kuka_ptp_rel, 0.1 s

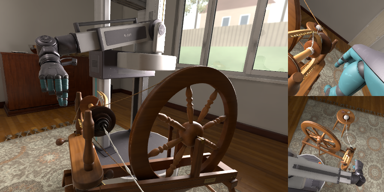R joints 91 75 72 53 -74 -95, 196 -544 733, 25 -2 -97, 95 -18 25, 29, tips 15 14 122, 15 79 123, 6 37 87, -9 32 78, -19 33 71. Torso joints 532. Camera 717 -724 887, -66 71 -23, 72 69 7

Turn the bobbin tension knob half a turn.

PTP_REL {A1 1.90, A2 -2.17, A3 12.2, A4 2.29, A5 -0.55, A6 -2.52}
GRIP(24.3)
SET_thumb({thumb_x 0.0, thumb_y 3.2, thumb_z 0.0})
SET_index({index_x 0.0, index_y 1.8, index_z 0.2})
